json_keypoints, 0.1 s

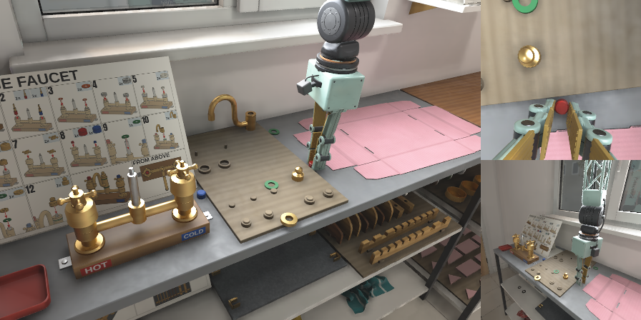R 664 60 806, 0 0 -100, 97 -26 0, 19. Camera 109 617 1303, 71 -42 -56, -48 -87 5
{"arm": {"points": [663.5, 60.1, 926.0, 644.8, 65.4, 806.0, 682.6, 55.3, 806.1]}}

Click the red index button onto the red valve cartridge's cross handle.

{"arm": {"points": [663.3, 60.1, 926.1, 648.5, 64.4, 806.1, 678.8, 56.3, 806.1]}}
